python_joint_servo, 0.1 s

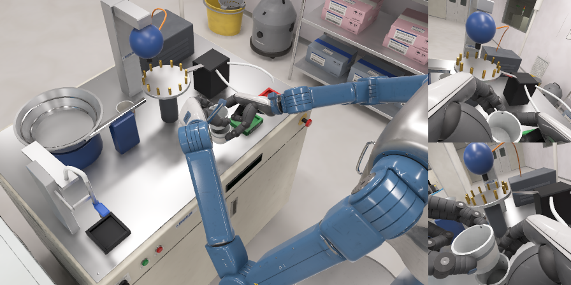R joints 41 26 -62 125 9 -73 112, 655 118 115, 23 74 -63, 95 -30 -1, 62, tips 21 24 177, 33 109 178, 9 106 178, -14 61 80, -31 59 72. L joints 21 27 -4 124 60 -80 48, 663 143 195, -4 -76 -64, -100 5 0, 61, tips 21 -25 177, 33 -107 178, 9 -108 178, -14 -59 80, -31 -59 73. Torso joints 426. Camera 34 822 1134, 45 -47 -76, -73 -69 0
right.servo_j([0.722, 0.458, -1.077, 2.176, 0.161, -1.267, 1.959])
right.gripper.move(0.062)
right.move_thumb(0.021, 0.024, 0.177)
right.move_index(0.033, 0.109, 0.178)
right.move_middle(0.009, 0.106, 0.178)
right.move_ring(-0.014, 0.061, 0.080)
right.move_little(-0.031, 0.059, 0.072)
left.servo_j([0.366, 0.477, -0.066, 2.160, 1.051, -1.403, 0.840])
left.gripper.move(0.061)
left.move_thumb(0.021, -0.025, 0.177)
left.move_index(0.033, -0.107, 0.178)
left.move_middle(0.009, -0.108, 0.178)
left.move_ring(-0.014, -0.059, 0.080)
left.move_little(-0.031, -0.059, 0.073)
torso.move(0.426)

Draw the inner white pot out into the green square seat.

right.servo_j([0.703, 0.539, -1.049, 2.269, 0.192, -1.281, 1.961])
right.gripper.move(0.047)
right.move_thumb(0.022, 0.036, 0.175)
right.move_index(0.033, 0.101, 0.177)
right.move_middle(0.009, 0.102, 0.177)
right.move_ring(-0.015, 0.062, 0.079)
right.move_little(-0.030, 0.059, 0.073)
left.servo_j([0.381, 0.461, -0.071, 2.178, 1.023, -1.425, 0.876])
left.gripper.move(0.046)
left.move_thumb(0.022, -0.038, 0.175)
left.move_index(0.033, -0.101, 0.177)
left.move_middle(0.009, -0.101, 0.176)
left.move_ring(-0.014, -0.060, 0.080)
left.move_little(-0.030, -0.059, 0.073)
